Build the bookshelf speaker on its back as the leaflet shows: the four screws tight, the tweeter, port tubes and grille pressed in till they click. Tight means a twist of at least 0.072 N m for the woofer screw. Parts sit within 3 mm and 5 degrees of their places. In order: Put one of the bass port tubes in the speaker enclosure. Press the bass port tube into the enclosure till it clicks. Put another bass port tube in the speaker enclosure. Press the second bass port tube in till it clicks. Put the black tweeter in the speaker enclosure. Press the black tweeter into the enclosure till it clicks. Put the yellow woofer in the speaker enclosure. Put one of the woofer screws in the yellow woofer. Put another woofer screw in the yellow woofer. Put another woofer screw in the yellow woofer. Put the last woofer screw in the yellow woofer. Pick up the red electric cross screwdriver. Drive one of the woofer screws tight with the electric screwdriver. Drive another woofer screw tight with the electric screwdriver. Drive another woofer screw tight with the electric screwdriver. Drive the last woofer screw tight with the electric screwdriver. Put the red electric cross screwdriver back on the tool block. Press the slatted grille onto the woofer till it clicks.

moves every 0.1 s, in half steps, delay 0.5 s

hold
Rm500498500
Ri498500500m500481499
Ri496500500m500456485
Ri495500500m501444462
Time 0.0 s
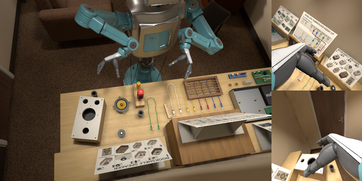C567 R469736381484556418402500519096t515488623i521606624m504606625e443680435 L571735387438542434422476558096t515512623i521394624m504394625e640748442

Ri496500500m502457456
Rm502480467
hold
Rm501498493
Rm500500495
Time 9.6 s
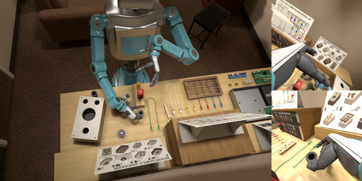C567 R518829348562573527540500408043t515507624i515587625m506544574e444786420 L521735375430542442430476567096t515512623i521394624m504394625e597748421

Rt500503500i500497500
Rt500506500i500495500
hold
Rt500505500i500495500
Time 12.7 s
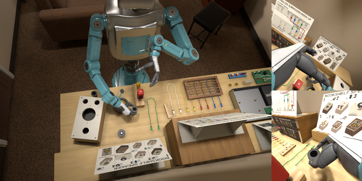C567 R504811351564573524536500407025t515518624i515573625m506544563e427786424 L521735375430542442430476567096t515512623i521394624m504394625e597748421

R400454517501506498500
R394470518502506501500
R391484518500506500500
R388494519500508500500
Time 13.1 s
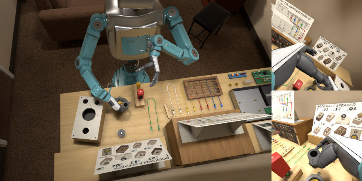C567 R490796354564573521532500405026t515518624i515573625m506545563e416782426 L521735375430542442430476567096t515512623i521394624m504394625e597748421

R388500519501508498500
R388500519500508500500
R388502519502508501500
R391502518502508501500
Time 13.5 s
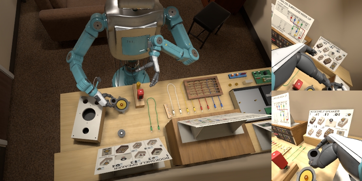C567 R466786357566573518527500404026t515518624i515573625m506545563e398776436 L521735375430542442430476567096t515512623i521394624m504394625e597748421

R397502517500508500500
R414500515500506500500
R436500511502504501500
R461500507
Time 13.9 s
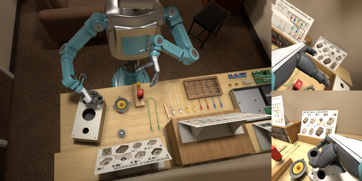C567 R443785361567573514521499402026t515518624i515573625m506545563e388771447 L521735375430542442430476567096t515512623i521394624m504394625e597748421

hold
hold
hold
hold
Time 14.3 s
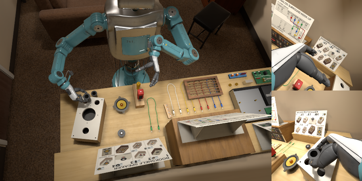C567 R425786364568573510516499401026t515518624i515573625m506545563e385768452 L521735375430542442430476567096t515512623i521394624m504394625e597748421

hold
hold
hold
R497518498
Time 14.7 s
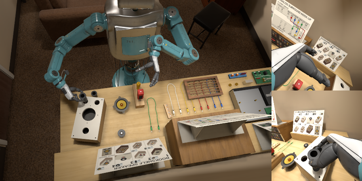C567 R420786365568573510515500401026t515518624i515573625m506545563e384768453 L521735375430542442430476567096t515512623i521394624m504394625e597748421

R493534495501500498500
R496538495
R500532497
R500538500
R500548500
R500556500
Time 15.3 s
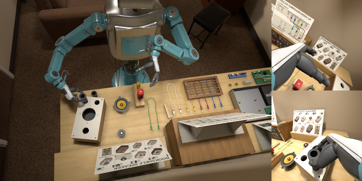C567 R419789364568573511515501401026t515518624i515573625m506545563e385769453 L521735375430542442430476567096t515512623i521394624m504394625e597748421

R500558500
R500554500
R500542500
R500524500
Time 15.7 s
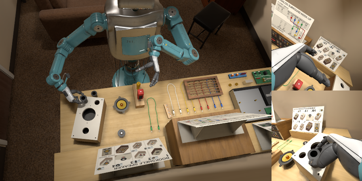C567 R419796364568572511515501401026t515518624i515573625m506545563e387771453 L521735375430542442430476567096t515512623i521394624m504394625e597748421

hold
hold
hold
Rt501515498i502485497
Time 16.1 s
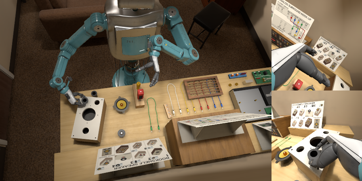C567 R419808364568572511515501401026t515518624i515573625m506545563e390776453 L521735375430542442430476567096t515512623i521394624m504394625e597748421

Rt500505499i500495499
Rt500499500i500501500
Rt500499500i500501500
Rt500499500i500502500
Rt500498500i500503500
Rt500495500i500507500m500500502
Rt499493500i499510500m500499506
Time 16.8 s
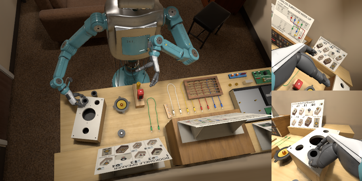C567 R419809364568572511515500401026t515518624i516573625m506545563e391777453 L521735375430542442430476567096t515512623i521394624m504394625e597748421

Rt499493500i499510500m500498507
Rt499494500i499508500m500499507
Rm500500506
R502492501498500506500t500501500i499504500
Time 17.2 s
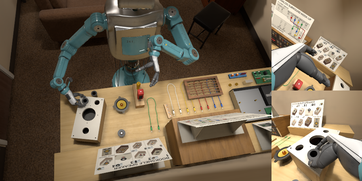C567 R419809364568572511515500401029t516515624i516575625m506545563e391777453 L521735375430542442430476567096t515512623i521394624m504394625e597748421

R502482501499500512500t500503500
R503474500498500513500i500499500m500500501
R502476501497500510500t500503500i500496500
R502484501498500506500
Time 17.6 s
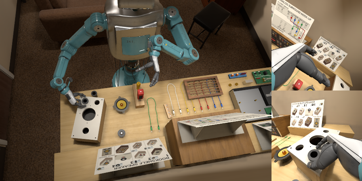C567 R419809364568572511515500401040t515508624i515584625m506543570e391777453 L521735375430542442430476567096t515512623i521394624m504394625e597748421

R500494500t500501500
hold
Rt500501500i500497500
Rt500507500i500492500
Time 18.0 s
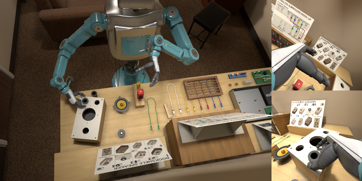C567 R419806364563577510515500401041t515509624i515587625m506544574e389775454 L521735375430542442430476567096t515512623i521394624m504394625e597748421

Rt500511500i500488500
Rt500511500i500488500
Rt500510500i500489500
Rt500508500i500494500
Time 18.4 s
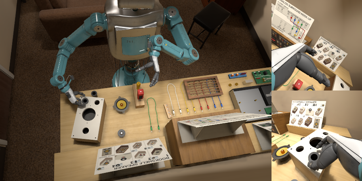C567 R419804364561579509515500401037t515511624i515583625m506543574e388773455 L521735375430542442430476567096t515512623i521394624m504394625e597748421

Rt500502500i500496500
Rt500503500
Ri501495499
Rt501508498i502490497m500500498
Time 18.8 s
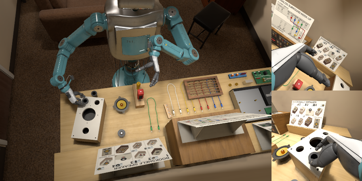C567 R419804364561579509515500401021t515521624i515571625m506543574e388774455 L521735375430542442430476567096t515512623i521394624m504394625e597748421

R500502500t500499500i500502500m500500501
R500508500t500498500i499505501m500500501
R500516500
R500520500
R500522500
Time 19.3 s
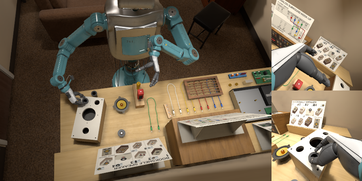C567 R419804364561579509515500401013t515526624i515566625m506543574e388774455 L521735375430542442430476567096t515512623i521394624m504394625e597748421

R500526500
R502532501
Rt497501500i499502500
R502530504
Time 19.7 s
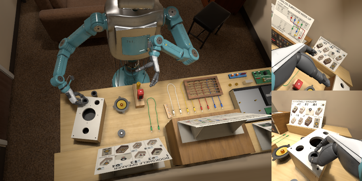C567 R419806364561579509515500401013t515527624i515567625m506543574e388774455 L521735375430542442430476567096t515512623i521394624m504394625e597748421

Rt495502500i498504500
Rt496502500i499503500
Rt497506499i500496499m500500499
Rt498512497i501490498m500500497
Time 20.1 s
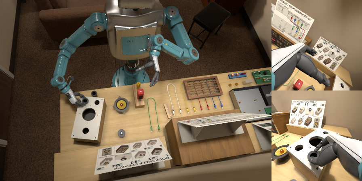C567 R419807364562578508515498401014t518525624i516565625m506543574e389775454 L521734375430542442430476567096t515512623i521394624m504394625e597748421

Rt498519495i501483496
R504516505t498522494i502481494m500500497
R501496508t499512496i501485495m500500497
R490468507t500502500i501494498
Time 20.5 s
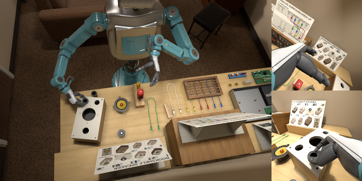C567 R419807364562578508515499401014t518525624i516566624m506543574e389775454 L521735375430542442430476567096t515512623i521394624m504394625e597748421

R473432496t499489502i499509502m500500501
R467432494t499476504i498522504m500499503
R472446495t498473504i497526504m500499504
R480466498t499480502m500500502
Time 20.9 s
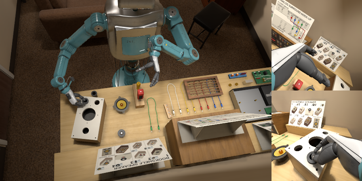C567 R419808364561579509515500401000t517542620i518553622m506543571e389775455 L521735374430542442430476567096t515512623i521394624m504394625e597748421

Ri499509500m500501502
hold
R500500500
hold
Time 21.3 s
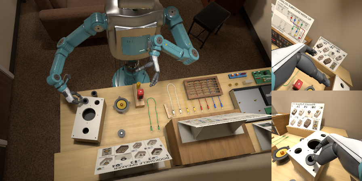C567 R415798364561579509515500401003t516533622i517561623m506543571e386770454 L521735375430542442430476567096t515512623i521394624m504394625e597748421

hold
hold
hold
R504502508500508500500t500495500i500505500
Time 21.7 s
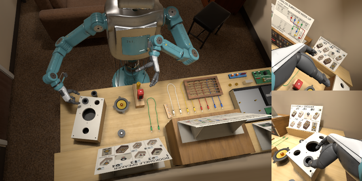C567 R413793363561579509515500401032t515514624i515580625m506543574e385768453 L521735375430542442430476567096t515512623i521394624m504394625e597748421

R509502519500516500500t500493500i500507500
R514502535500524497500t500494500
R517500544498532496500
R520500551499538494500
R522500552501538496500
R523500551500538497500
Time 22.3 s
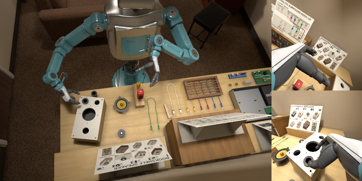C567 R413793364561579508513500401034t515513624i515581625m506544574e385768454 L521735374430542442430476567096t515512623i521394624m504394625e597748421

R524502552498538496500
R524502552499538494500
R523506551499538494500
R523526551501538496500
